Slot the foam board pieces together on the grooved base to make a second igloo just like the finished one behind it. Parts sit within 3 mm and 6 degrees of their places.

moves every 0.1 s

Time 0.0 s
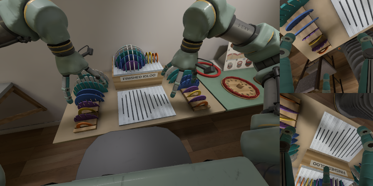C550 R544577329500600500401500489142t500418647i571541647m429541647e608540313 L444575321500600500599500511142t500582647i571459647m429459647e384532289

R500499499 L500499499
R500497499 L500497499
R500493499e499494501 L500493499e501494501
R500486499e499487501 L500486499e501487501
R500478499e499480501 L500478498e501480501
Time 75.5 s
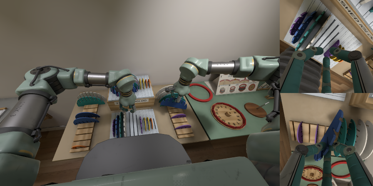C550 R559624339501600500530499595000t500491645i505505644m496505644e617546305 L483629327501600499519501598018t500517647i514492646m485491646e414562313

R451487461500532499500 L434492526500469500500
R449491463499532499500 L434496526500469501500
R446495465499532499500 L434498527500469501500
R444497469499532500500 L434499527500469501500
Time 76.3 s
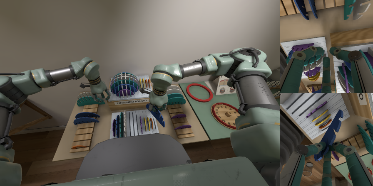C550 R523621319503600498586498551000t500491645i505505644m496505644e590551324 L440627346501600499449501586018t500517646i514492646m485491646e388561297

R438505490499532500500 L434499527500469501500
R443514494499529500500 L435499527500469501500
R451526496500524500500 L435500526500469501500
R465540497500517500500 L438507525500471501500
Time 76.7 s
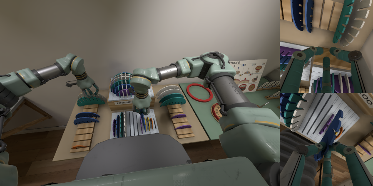C550 R504625317503600496598498519000t500491645i505505644m496505644e571558330 L418628355501600499422501562018t500517647i514492646m485491646e385561293

R480552498 L441518523501475501500
R492554499 L453527519501482501500
R499548499501501501500 L470531512501489501500
R501534499 L485526506
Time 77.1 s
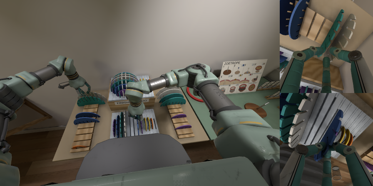C550 R498642317503600496599498511000t500491645i505505644m496505644e565570329 L401635362501600499409501541018t500517647i514492646m485491646e386566294

R502518498 L495516501
hold
hold
R501499499
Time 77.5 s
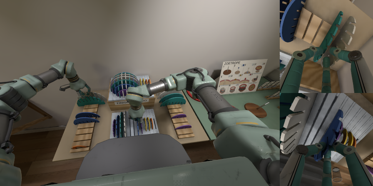C550 R498647317503600496599498511000t500491645i505505644m496505644e565573329 L399640363500600500408500540018t500517647i514492646m485491646e386568294

hold
hold
hold
R502499499 L503498499
R503499500 L504498499
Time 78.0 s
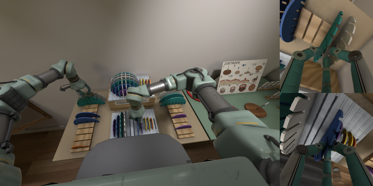C550 R498647317502600496599498511000t500491645i505505644m496505644e565573329 L399640363500600500408500540018t500517647i514492646m485491646e386568294

hold
hold
hold
R501500499
R501502497500501501500 L502502499
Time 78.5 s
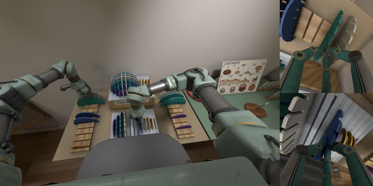C550 R499647317502600496599498511000t500491645i505505644m496505644e565573329 L399640363500600500408500540018t500517647i514492646m485491646e387568294

R501505495 L502507498
R501508495500502501500 L502514498
R501509497500501501500 L502518498
R501507501 L502517499
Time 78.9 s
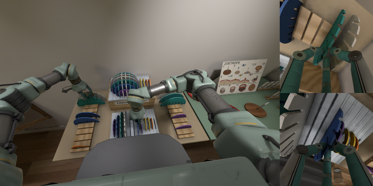C550 R498650316501600496600499510000t500491645i505505644m496505644e566576328 L400645363500600500408500540018t500517647i514492646m485491646e387571295

R501504504 L501512499
R501504502502500500500 L501506499
R502505497504500501500
R501504495504500501500
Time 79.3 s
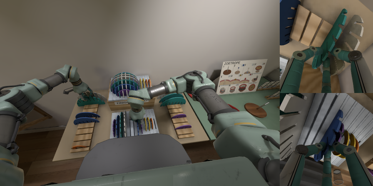C550 R499652317501600499600499510000t500491645i505505644m496506644e566577328 L400648363500600500408500540018t500517647i514492646m485491646e388573295

hold
hold
hold
Rt500524484i474483476m526482475 Lt500496500i497502500m503502500
Rt500509496i490493494m510493494 Lt500495500m504502500
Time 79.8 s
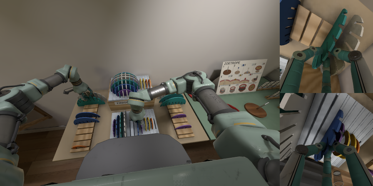C550 R498652316500600500600500510000t500491645i505505644m496506644e566577328 L400648363500600500408500540017t500516647i514492646m485492646e388573295

Rt500499500i501500500m499500500 Lt500495500i496502500
Rt500498500i502501500m499501500 Lt500495500i496502500m504502500
Rt500497499i502501499m498501499 Lt500495500i496502500m504502500
Rt500497499i502501499m497501499 Lt500501500i501500500m504502500
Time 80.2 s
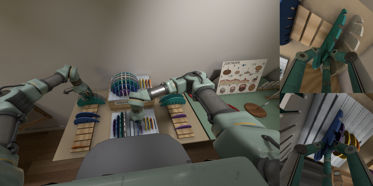C550 R498653316500600500600500510006t500488646i508507644m493507645e566577328 L400648363500600500408500540008t500511647i511493647m489494647e388573295

Ri502501500m498501500 Lt500499499i499501499m501500499
Lt500486493i482510489m515509490
Rt500499500i503501501m496501501 Lt500474483i468518474m529517475
Rt500498501i504501502m495501502 Lt500468475i461523460m536520463
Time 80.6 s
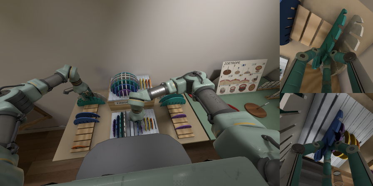C550 R498653316500600500600500510010t500485645i510508644m491508645e566577328 L400648363500600500408500540001t500507645i510493646m494498644e388573295

Ri504501502m495501502 Lt500470477m533518466
Rt500498501i504501501m496501501 Lt500471477i463523462
Ri502500501
hold
hold
